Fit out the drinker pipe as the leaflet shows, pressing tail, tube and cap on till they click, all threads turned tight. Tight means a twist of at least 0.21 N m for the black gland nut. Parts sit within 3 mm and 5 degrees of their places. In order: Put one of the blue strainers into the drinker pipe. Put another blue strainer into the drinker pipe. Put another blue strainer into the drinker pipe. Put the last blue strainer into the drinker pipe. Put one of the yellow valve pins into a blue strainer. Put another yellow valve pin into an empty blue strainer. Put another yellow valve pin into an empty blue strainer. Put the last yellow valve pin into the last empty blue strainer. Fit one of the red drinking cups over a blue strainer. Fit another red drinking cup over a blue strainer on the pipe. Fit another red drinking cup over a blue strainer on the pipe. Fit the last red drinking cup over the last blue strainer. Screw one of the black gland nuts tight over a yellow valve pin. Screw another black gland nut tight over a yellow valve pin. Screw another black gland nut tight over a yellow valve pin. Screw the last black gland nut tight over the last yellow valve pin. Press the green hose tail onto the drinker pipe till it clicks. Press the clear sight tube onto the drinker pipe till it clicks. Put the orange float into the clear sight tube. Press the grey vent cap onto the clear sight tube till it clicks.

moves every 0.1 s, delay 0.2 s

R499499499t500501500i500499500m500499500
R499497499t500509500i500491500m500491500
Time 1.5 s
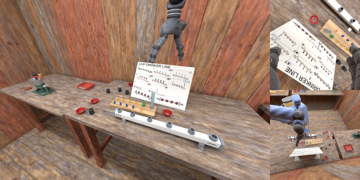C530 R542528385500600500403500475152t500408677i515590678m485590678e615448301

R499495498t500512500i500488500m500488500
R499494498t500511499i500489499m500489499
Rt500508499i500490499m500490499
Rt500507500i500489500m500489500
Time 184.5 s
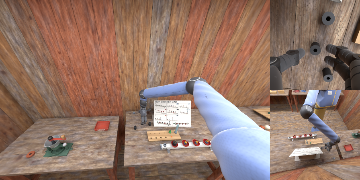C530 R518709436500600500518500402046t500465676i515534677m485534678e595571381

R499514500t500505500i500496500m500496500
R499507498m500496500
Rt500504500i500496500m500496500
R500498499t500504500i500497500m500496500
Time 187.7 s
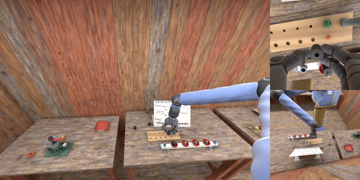C530 R581692387500600501600500497021t500480677i515523678m485523678e664552334

R545487470499475500500e537521440
R538491475499479499500e529526448
R527498482499485499500
R515503490500490499500
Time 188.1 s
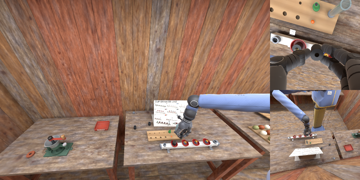C530 R602687375499600501594501535021t500480677i515523678m485523678e680560309

R506502497500495499500
hold
hold
R499498498500500499500
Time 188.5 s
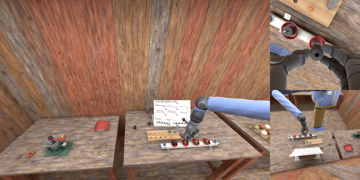C530 R608687372500600500588500547021t500480677i515523678m485523678e682562304

hold
R499499500500500499500
R499500502499500498500
R499502502499500498500
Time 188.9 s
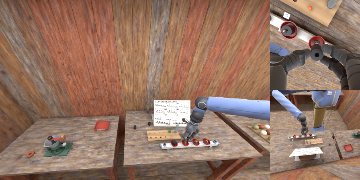C530 R608687371501600500588499547021t500480677i515523678m485523678e682562305

R499505500
R499510498
R500514498
R500517498
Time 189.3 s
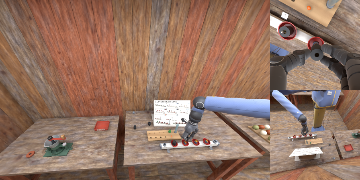C530 R608689372503600499588498547021t500480677i515523678m485523678e680561308

R499516499
R499509499
hold
hold
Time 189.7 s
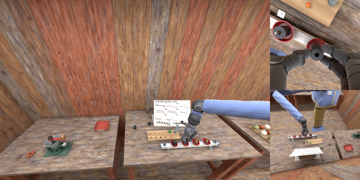C530 R608696372503600499588498547021t500480677i515523678m485523678e679562310

hold
hold
R499500499t500508497i500494498m500491497
R498501498t500512495i500491497m500488496
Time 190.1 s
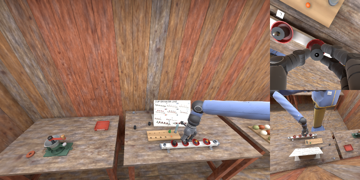C530 R608697372503600499588498547021t500480677i515523678m485523678e679562310

R498502498t500513495e500505502
R499503499e500506501
R500505499t500508497i500494498m500491497
R499505499500502500500
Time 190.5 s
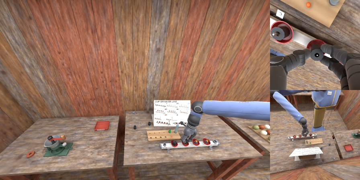C530 R608697372503600499588498547020t500480676i515523677m485522678e679562311

R499504498500513500500t500509497
R499502499500526500500t500511496i500493498m500490497
R499498501500537500500i500492498
R499498501500544500500t500510496i500493498
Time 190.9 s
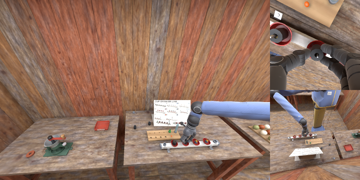C530 R608700372503600498593498536020t500480676i515522677m485522678e679563311

R499498501500548499500t500511496i500492498m500489496
R500498502501550499500t500512495m500488496
R500498501501551500500i500491498
R501498501500551500500t500512496
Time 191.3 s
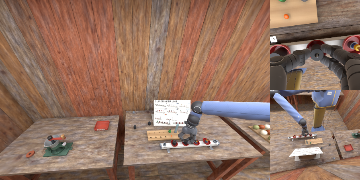C530 R608700373501600497598498480020t500480676i515522677m485523678e679564311

R501498501500551500500
R501498501500550500500
R501498500501550500500
R501498499501550499500
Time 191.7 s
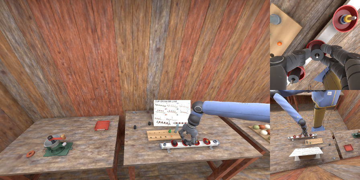C530 R609700373499600497550498413019t500481676i515523678m485523678e680566308

R501498499500549500500e503499494
R501498499500548500500
R501498499500548500500
R501498498500549500500
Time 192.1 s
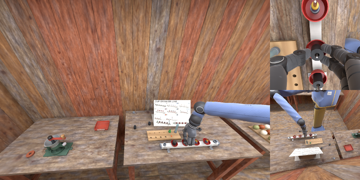C530 R610700373497600499487499401020t500481676i515523678m485523678e681567306

R500498498501548500500
R500498497501549499500
R500498497500549499500
R499498497500548500500
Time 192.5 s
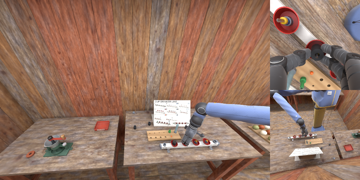C530 R610700373497600502420499440020t500481676i515523678m485523678e682568303

R499498498501546500500e501498499
R499498497501546500500
R498498498500547500500
R498499498500546500500
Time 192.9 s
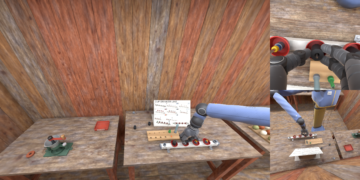C530 R610701372499600503400499507020t500480676i515523678m485523678e682568303

R498498498500546500500
R498498498500546499500
R497499498500546499500
R497498499501546500500e498499505
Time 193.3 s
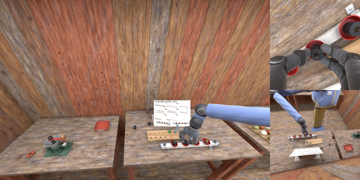C530 R610701372500600503422498562019t500480677i515522678m485522678e682568304

R497498499501547500500
R497498499500547500500
R497499499500546500500
R497498499500542499500
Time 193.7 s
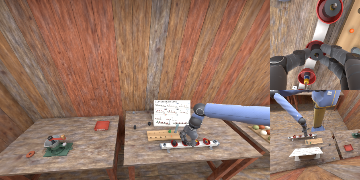C530 R609700371502600503479498598019t500480677i515522678m485522678e681568306

R498498500500535499500
R498499499500521500500
R499498499
hold
